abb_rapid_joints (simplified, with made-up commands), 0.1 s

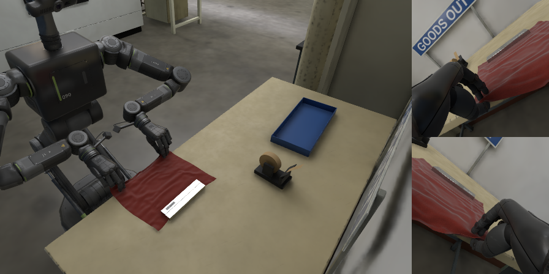R joints 62 43 -93 130 -13 -88 93, 462 -116 813, 51 0 -86, 86 -1 51, 9, tips 15 25 125, 24 48 125, 7 51 126, -10 40 66, -21 39 60. L joints 62 40 -92 129 -13 -90 91, 463 102 816, 51 0 -86, -86 0 -51, 9, tips 15 -27 124, 24 -53 125, 7 -47 125, -10 -40 66, -21 -39 60. Torso joints 224. Base. Camera 1103 -429 1592, -48 60 -64, 78 63 0
T_ROB_R: MoveAbsJ [62.1,42.8,-92.6,130.2,-13.5,-88.1,92.7], v10, fine, tool0;
T_ROB_R: g_MoveTo 9.4;
T_ROB_R: Set_thumb [15.0,25.2,124.6];
T_ROB_R: Set_index [23.6,47.9,124.9];
T_ROB_R: Set_middle [6.6,51.2,125.5];
T_ROB_R: Set_ring [-9.7,40.3,66.5];
T_ROB_R: Set_little [-21.2,39.5,60.0];
T_ROB_L: MoveAbsJ [62.0,39.9,-91.9,129.5,-13.0,-90.0,91.3], v10, fine, tool0;
T_ROB_L: g_MoveTo 8.5;
T_ROB_L: Set_thumb [14.6,-26.6,124.5];
T_ROB_L: Set_index [23.7,-53.3,125.5];
T_ROB_L: Set_middle [6.6,-47.0,125.1];
T_ROB_L: Set_ring [-9.8,-40.3,66.2];
T_ROB_L: Set_little [-21.4,-39.0,59.8];
Set_torso [223.8];
Set_base [0.0,0.0,0.0];

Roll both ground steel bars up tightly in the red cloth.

T_ROB_R: MoveAbsJ [63.7,42.9,-90.6,130.5,-6.0,-87.9,90.9], v80, fine, tool0;
T_ROB_R: g_MoveTo 3.7;
T_ROB_R: Set_thumb [15.0,31.2,123.6];
T_ROB_R: Set_index [23.3,46.8,125.0];
T_ROB_R: Set_middle [6.6,50.2,124.5];
T_ROB_R: Set_ring [-9.8,40.3,66.7];
T_ROB_R: Set_little [-21.0,39.5,60.2];
T_ROB_L: MoveAbsJ [63.6,39.9,-90.1,129.5,-5.8,-89.6,90.2], v80, fine, tool0;
T_ROB_L: g_MoveTo 6.2;
T_ROB_L: Set_thumb [14.7,-26.6,124.5];
T_ROB_L: Set_index [23.7,-48.3,125.5];
T_ROB_L: Set_middle [6.6,-46.6,125.0];
T_ROB_L: Set_ring [-9.8,-40.4,66.5];
T_ROB_L: Set_little [-21.7,-39.3,59.3];
Set_base [0.0,0.1,0.0];
